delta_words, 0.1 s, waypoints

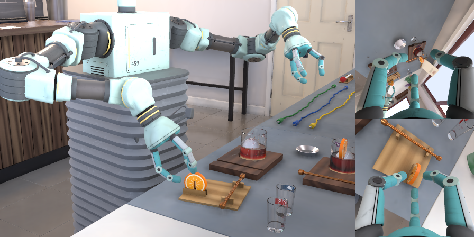R 23 423 1031, 57 79 -23, -38 1 -93, 40, tips 0 -28 146, 24 14 146, -25 14 147. L 442 260 1474, 26 77 -59, 96 -27 6, 60, tips 0 44 146, 21 -12 147, -38 -23 147. Base. Camera 1249, 0 27 96, 100 0 0

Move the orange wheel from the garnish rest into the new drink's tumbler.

R right 8 down 14 near 4 tipaway 0 close 1t500499500i501500500m501500499 L left 1 up 1 away 1 tipaway 0 open 1t500501500i500500500m500500500 B500500500
